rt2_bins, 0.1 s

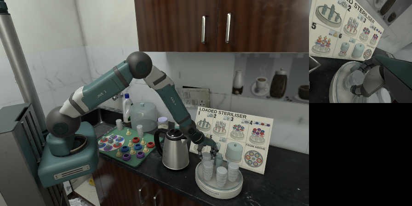R 661 -63 131, 0 2 -100, 99 -16 0, 40, tips 15 19 124, 24 74 125, 7 73 125. Base. Camera 164 -662 752, 33 86 -38, 92 -38 -7

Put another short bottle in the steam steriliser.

0 128 128 128 128 128 128 138 128 126 128 128 130 128 128 130 128 128 128 128
